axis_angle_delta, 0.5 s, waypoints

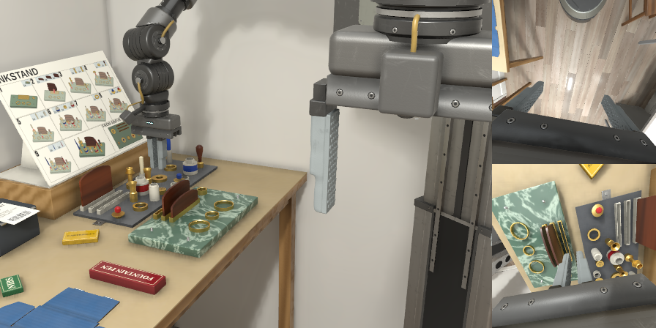R 334 -553 939, 1 0 -100, 53 -85 1, 12. L 568 396 1233, 0 -1 -100, -50 87 -1, 110. Base. Camera 858 634 1398, -51 -79 -34, -83 55 -1

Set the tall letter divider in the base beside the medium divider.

right position: 10.6 -15.6 -0.7; rotation: 0.23 0.97 0.06 0.7
left position: 0.1 0.0 0.0; rotation: 0.40 0.92 -0.04 0.1
base: 0.0 0.0 0.0
